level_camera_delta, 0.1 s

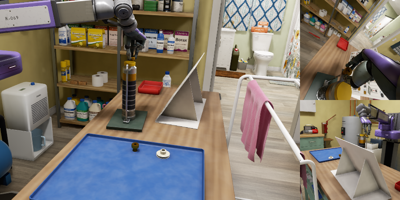R -68 218 1140, 0 100 0, 40 0 92, 22, tips 15 28 122, 25 65 123, 6 65 123, -8 28 65, -17 31 57. Base. Camera 503, 2 34 94, 100 -5 0

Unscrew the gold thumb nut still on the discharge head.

R500500501500552500501t501500500i500500500m500499500r500500499l501500501 B500500500
